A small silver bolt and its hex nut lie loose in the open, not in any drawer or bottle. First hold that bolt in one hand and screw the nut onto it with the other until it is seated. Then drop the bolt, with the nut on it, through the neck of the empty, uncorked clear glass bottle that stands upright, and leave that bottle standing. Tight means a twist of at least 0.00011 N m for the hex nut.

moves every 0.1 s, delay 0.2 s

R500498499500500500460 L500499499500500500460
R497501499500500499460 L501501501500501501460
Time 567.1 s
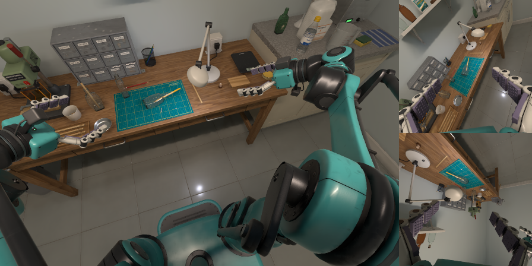C559 R539609369427557538450494414116e533546256 L421596326532549581579534449116e484557208

R493504500500499498460 L502506504500503504460
R484511502500497495500 L503514512501507508460
R474519505500495491460 L505524520501512513460
R463527507499493488460 L507533528501516518460
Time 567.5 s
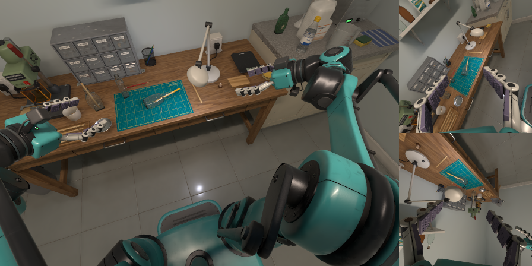C559 R537611369428559537451495413080e533546256 L422598328532550580576537446069e481556208

R456533509499491485460 L509541534501520523464
R452536509499491483469 L510546538501521525500
R450537510499490483500 L511548540502523527500
R449538510499490482500 L511549540502523527500
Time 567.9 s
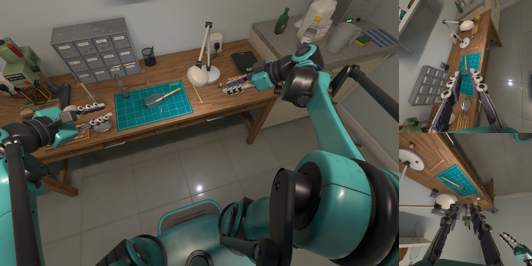C559 R523622373435570530459501409022e535546257 L425612339536557574552553433022e468550213

R449538510499490483500 L511549540501523527500
R452536510499491484500 L511549541501523527500
R457532509500492485500 L511548541501523527500
R466526506500493488500 L511548541502523527500
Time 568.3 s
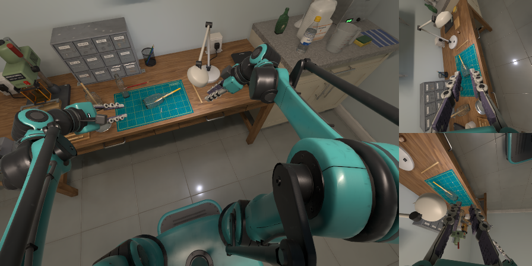C559 R506635377448583521471506405022e536546264 L429629353535567565514565426022e455546227

R475518504500495491500 L511548540501523527500
R486510501 L511548540501523527500
R493503500 L511548540501523527500
R498500499 L511548541502523527500
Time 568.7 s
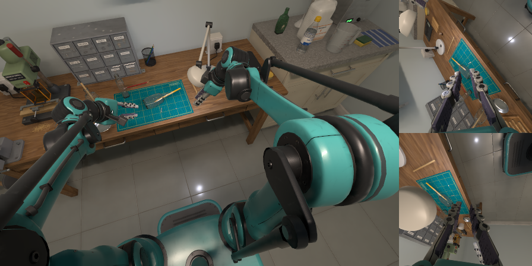C559 R497643379457589518478509403022e535546270 L433646367529576558473565429022e446547246

L511548541502523527500
L511548541501523527500
L511547541501523527500
L510547541501523527500
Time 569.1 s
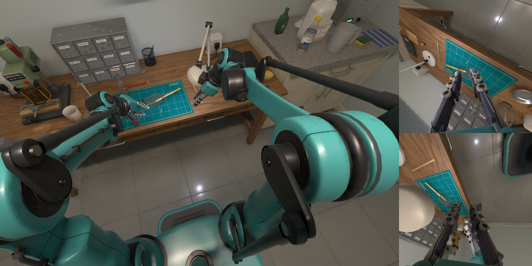C559 R496643379458589518478509403022e535547271 L436661379521582554440554441022e443551261

L510547541502523527500
L510547541502522526500
L511547541502522526500
L510545538501520524500
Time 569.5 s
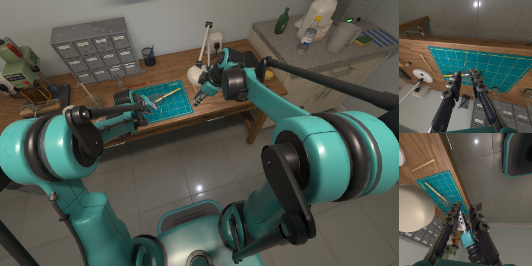C559 R496643378458589518478509403022e535546270 L440680396507586551411528465022e445563285

L508542535501517521500
L505536529501513515500
L502529523501508509500
L500521515500504505500
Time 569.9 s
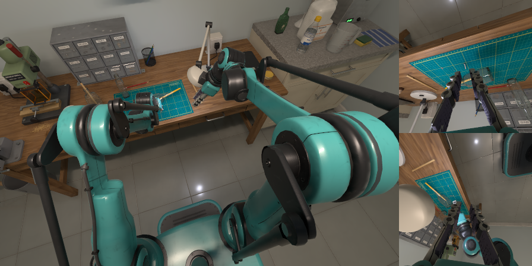C559 R496643378458589518478509403022e535546270 L443695408496585552401504485022e448576299

L499514509
L500507504
hold
hold
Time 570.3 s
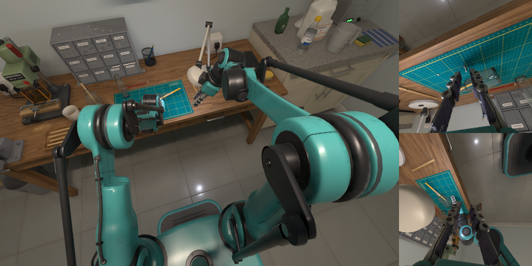C559 R496643378457589518478509403022e535546270 L443702413494585552401500489022e449582304

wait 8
L499497499
R499497498
L499497498
hold
hold
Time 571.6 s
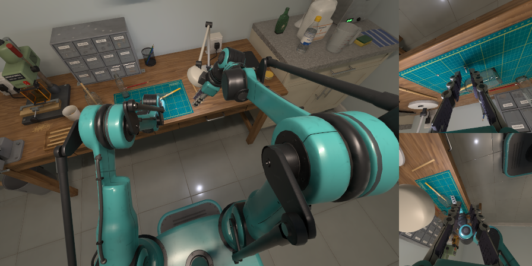C559 R496643378457589518478509403022e535546270 L443702413494585552401500489022e449582304

R500498499
hold
L500499500500500500493
L500502501
L499505503
L499510505
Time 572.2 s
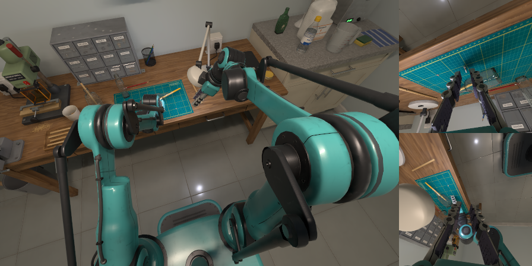C559 R496643378457589518478509403022e535546270 L443701413494585552401500489022e449582304

L499512507
L499512507
L499510506
L499507504
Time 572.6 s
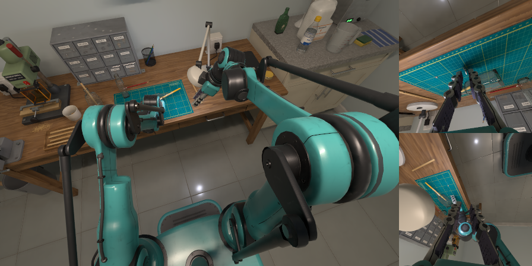C559 R496643378457589518478509403022e535546270 L442705415494585552401500489015e449586307

L499504502
L499502501
L499500500501500500485
hold
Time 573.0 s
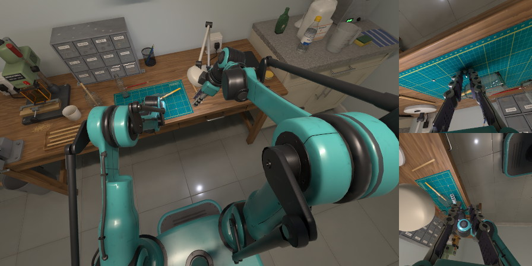C559 R496643378457589518478509403022e535546270 L442708416494585552401500489015e448588308

hold
hold
hold
hold
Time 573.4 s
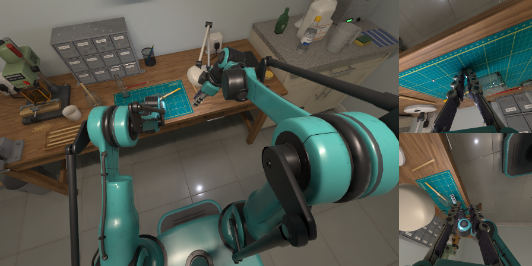C559 R496643378457589518478509403022e535546270 L442708417494585553401500489007e448588309

R495501500500498498500 L500496500
R489504501500497495500 L500492500
R477510504499494490500 L498485499501502501500
R467514506499492486500 L495478498503505501500
R456520508499490482500 L488472496508510503500
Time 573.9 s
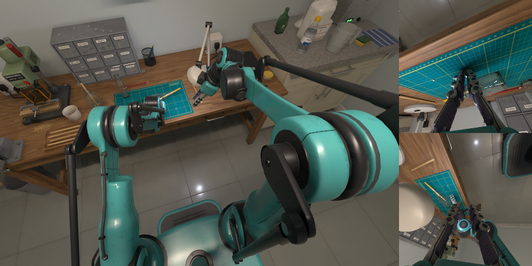C559 R494644379460590517481509402022e534547273 L442707417494585553401500489006e448587308

R450524511499488479500 L482469495512516505500
R451527515499488478500 L475468492518523508500
R456530520499488479500 L470468491522529510500
R465534527499490482500 L466468490524532511500
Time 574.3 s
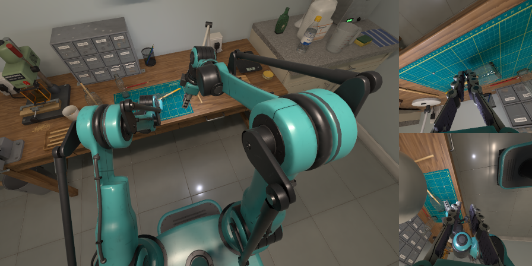C559 R479652382478597511495510401022e525550286 L438698416498579561400496502006e444580303

R474538533499491484500 L465468490525533511500
R481541539499491485500 L464469490526533512500
R486543542499492486500 L465473489526533512500
R488544543499492487500 L465479489527534512500
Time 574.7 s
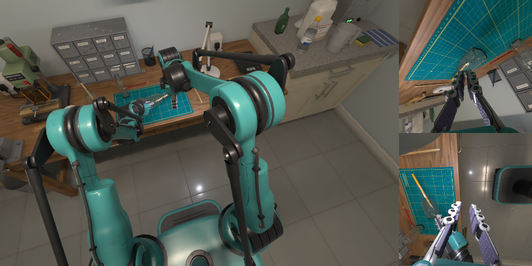C559 R468664392499600508509508401022e513561303 L428688413516561577408480535006e432578299

R489544544500493487500 L465486489527534511500
R489544543500492487500 L465494489527535511500
R489543542500493488500 L466500488527535511500
R492541537500493489500 L466504488527535511500
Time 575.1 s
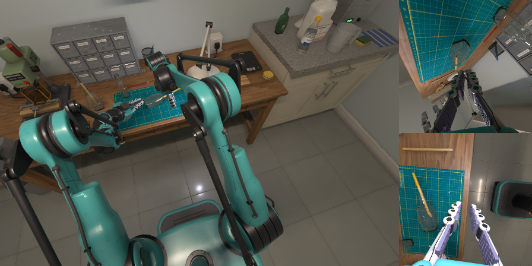C559 R464679407514599507519504402022e502579319 L416683409540541582431454556006e417586299

R496539530500495491500 L466505487526534511500
R500533521500496494500 L469505487524531511500
R503527513 L473504488521528510500
R505518507 L481503490516521507500
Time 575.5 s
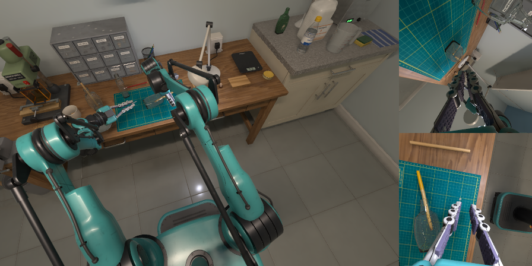C559 R462694419526596507526500404022e496599329 L404684406567524570463429560006e403604300

R505512503 L487501493511515505500
R503505500501500500500 L494500496
L497499498503503501500
R501499499
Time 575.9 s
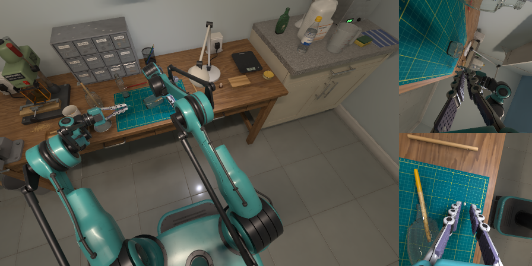C559 R463701422528596508528500404022e495603331 L397686403580519556483417553006e398616301

hold
hold
hold
L502498499
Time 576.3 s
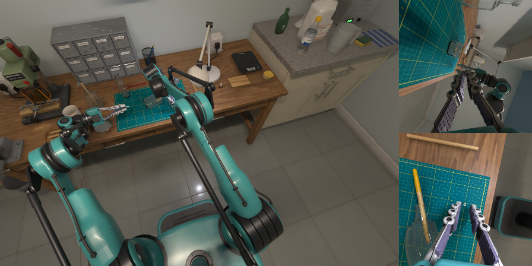C559 R463701422528596508528500404022e495603331 L397686403581518556484416551006e398617301

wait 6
R502498500 L502498500
hold
hold
hold
hold
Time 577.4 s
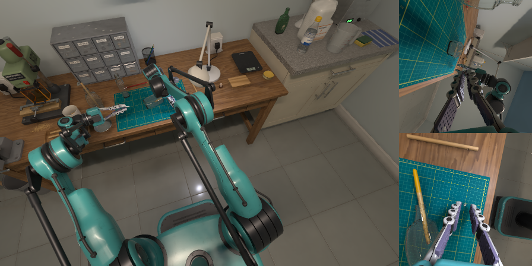C559 R463701422528596508528500404022e495603331 L397686403581518556484416552006e398617301

R502502500500500500493
R504506500500499500500
R505511501
R506514501
R506514501
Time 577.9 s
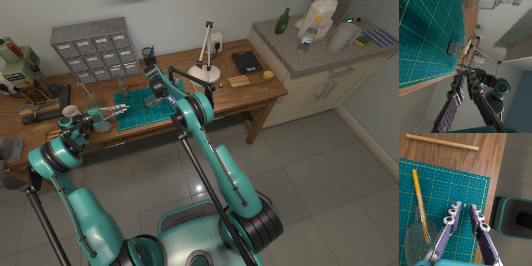C559 R464703422528596508528500404017e495604331 L397686403581518556484416552006e398617301

R505512500 L501498499
R504508500
R503505500
hold
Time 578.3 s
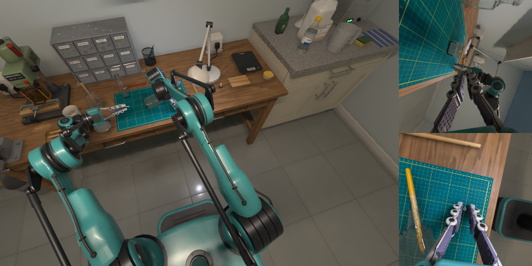C559 R465708423528596509529500404015e495607332 L397686403581518556484416552006e398616301

R502501500
R502501500500500500492
R502501500500500500492
R502501500500500500493
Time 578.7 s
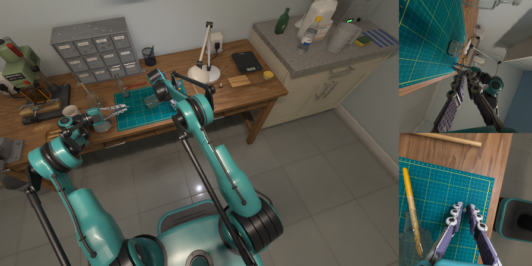C559 R465708423528596509529500404015e495607333 L397686403581518556484416551006e398617301

hold
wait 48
R501497500
R501493499500499500500
R500486499501498501500
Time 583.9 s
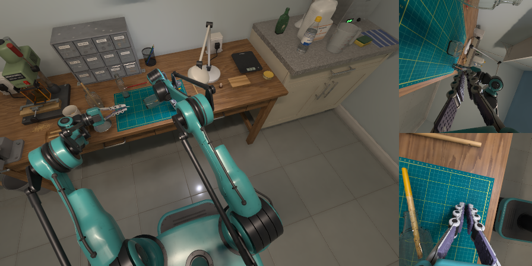C559 R465708423528596508529500404007e495607333 L397686403581518556484416551006e398617301

R498480497502496502500
R493477496505492505500
R489477494508487507500
R484480492511481510500
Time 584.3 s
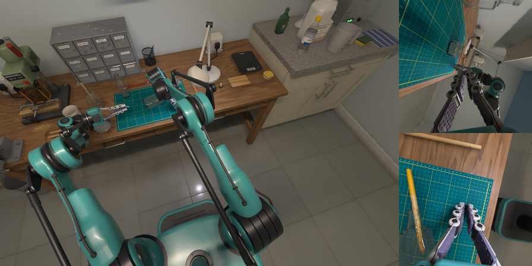C559 R465704422527596510532502405007e496601330 L397686403581518556483416551006e398616301

R480482490514477513500
R478484488515474514500
R477484487516473515500
R477484487516473515500
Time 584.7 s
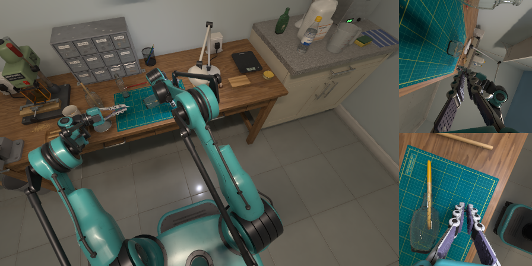C559 R460699421514596525548515413007e498590325 L397686403581518556483416551006e398617301

R477484488516473515500
R476484488516473515500
R476485488516472515500
R477485487516472515500
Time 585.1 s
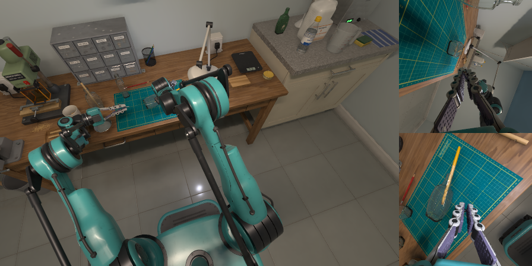C559 R450694416483588544569542441007e503576317 L397686403581518556484416551006e398617301

R477484487516473515500
R477484487516473516500
R477484487516473516500
R477484487516472515500
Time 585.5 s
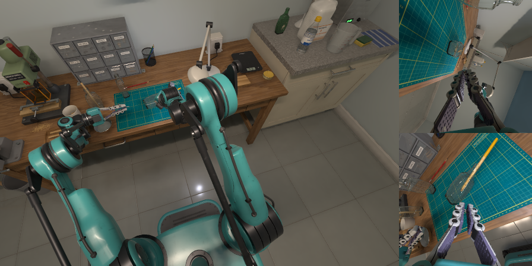C559 R442689412454574549574563474007e506574317 L397686403581518556484416551006e398617301

R476484487516472515500
R476484487516472515500
R476484486516472516500
R477485487515474515500
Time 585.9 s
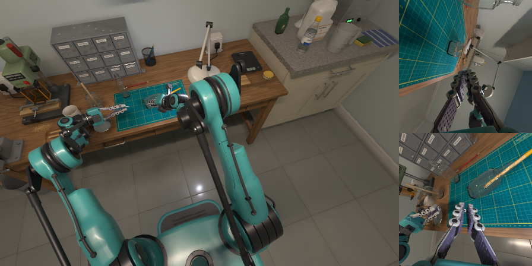C559 R435685408431558544566575506007e508577320 L397686403581518556484416552006e398617301

R477487489513477514500
R478491492510481511500
R481495495507487508500
R486498498504492504500
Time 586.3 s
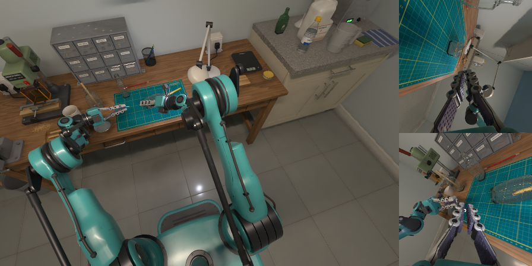C559 R426680404412538529547580537007e508583326 L397686403581518556484416552006e398617301

R490499499
hold
R498499499
hold
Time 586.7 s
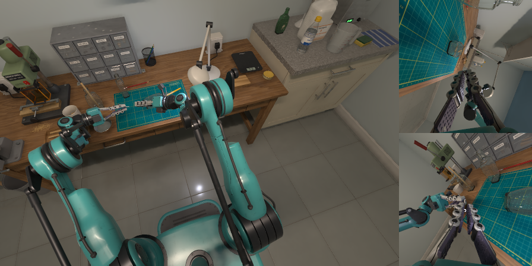C559 R420679403407531520537580547007e506589329 L397686403581518556484416552006e398617301

hold
hold
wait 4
R500499500509498501500
R499499499520495501500
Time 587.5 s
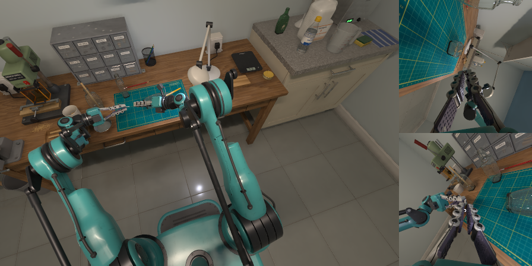C559 R420680403407531520537580547007e506589329 L397686403581518556484416552006e398617301

R498500499535491501500
R497500498545488500500
R497501499552487500500
R497501498555486501500
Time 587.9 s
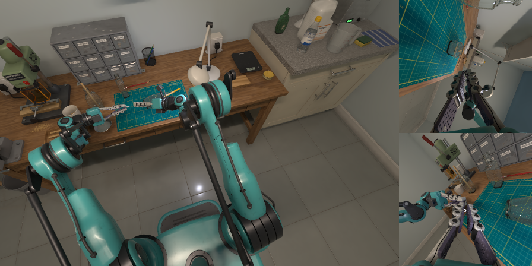C559 R419680403405525521532565568007e505592331 L397686403581518556484416552006e398617301

R497500498556486501500
R496500498556486501500
R496501498556486501500
R496501498553487501500
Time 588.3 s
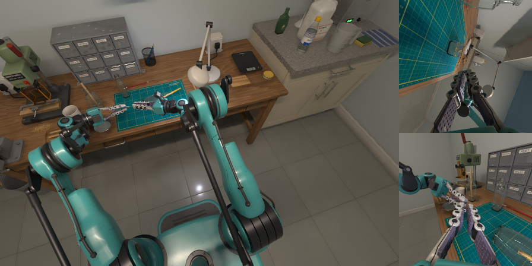C559 R417681403402512517518511598007e505600334 L397686403581518556484416552006e398617301

R495501499542489500500
R493501499529493500500
R492501500516496500500
R493501500
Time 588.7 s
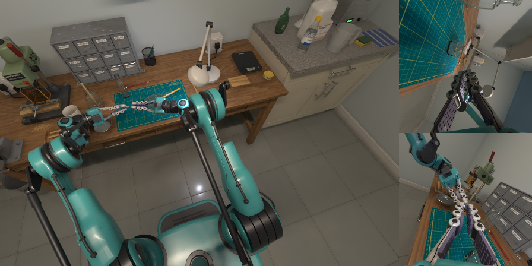C559 R416682402400505507504456590007e504607337 L397686403581518556484416552006e398617301

R496500500
hold
hold
hold
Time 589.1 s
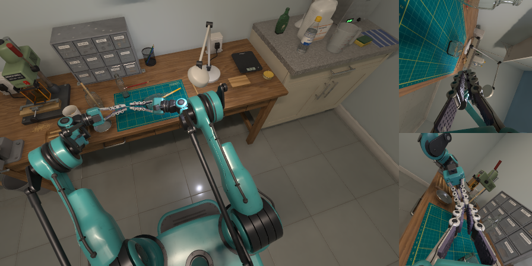C559 R413682403400505505502447585007e504608337 L397686403581518556484416552006e398617301

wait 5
R499499500
R498499500
R496500500
R496500501
R496500501
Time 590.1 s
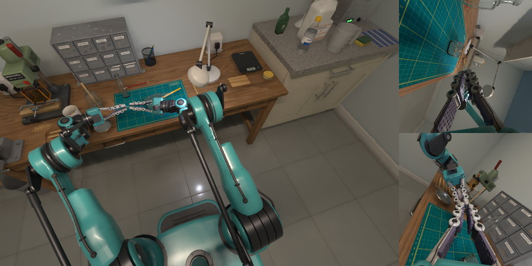C559 R412683403400505506502448585007e503609337 L397686403581518556484416552006e398617301

R496499500
R497499500
R497499500499501500500
R499499500493503502500
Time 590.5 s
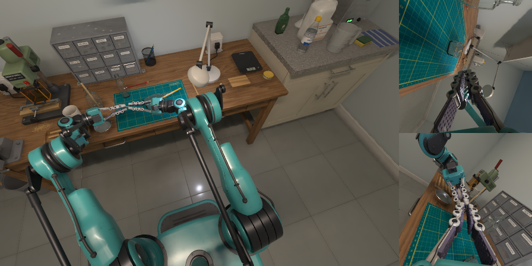C559 R411683403400505506502448585007e502610337 L397686403581518556484416552006e398617301

R499498500486505503500 L502498499500501500500
R500498500480506505500
R500498500477507505500
R500498500477507505500
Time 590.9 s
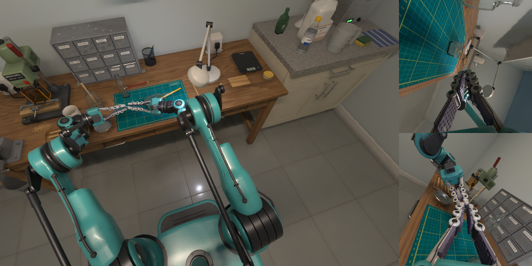C559 R410683403400503509506456590007e501610337 L397686403581518556484416552006e398617301

R500498500477507505500
R500498500477507505500
R501498500476508505500
R501498500476508505500
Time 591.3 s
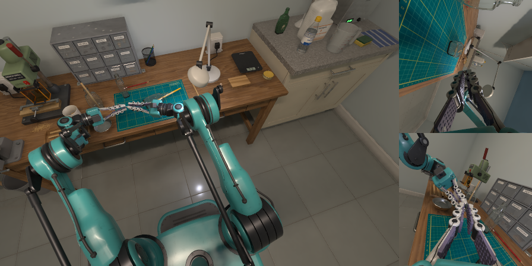C559 R410683404401501516516482597007e500609336 L397686403581518555484416552006e398617301

R501498500477507505500
R500498500477507506500
R500498500477507506500
R500498501477507505500
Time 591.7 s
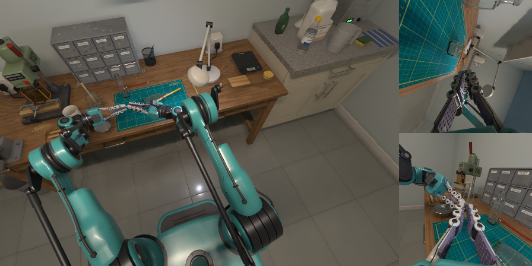C559 R410683404403501525525510596007e499607334 L397686403581518555484416552006e398617301

R501497501477507505500
R501498501477507505500
R501498501477508505500
R501498501477508505500
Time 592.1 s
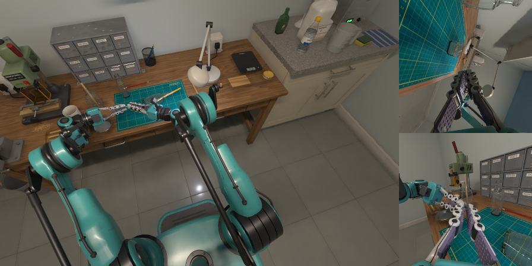C559 R410683404405502531530533589007e498606333 L397686403581518555484416552007e398617301

R501498501477508505500 L502498499
R501499501477507505500
R501499501477507506500
R501499500477507505500
